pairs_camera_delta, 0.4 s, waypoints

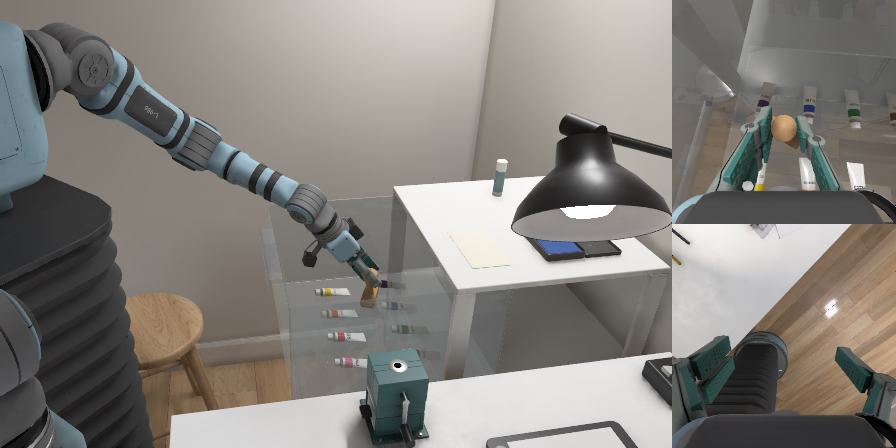R -208 272 441, -2 87 49, -56 39 -73, 120. L 72 106 1265, 55 63 55, 29 47 -83, 30. Camera 773, 2 -87 -49

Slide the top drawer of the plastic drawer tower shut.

R: position x=+0 y=+0 z=+0 | L: position x=+0 y=+1 z=+0 rotation rx=+0.0 ry=-0.1 rz=-0.1 grip=+22
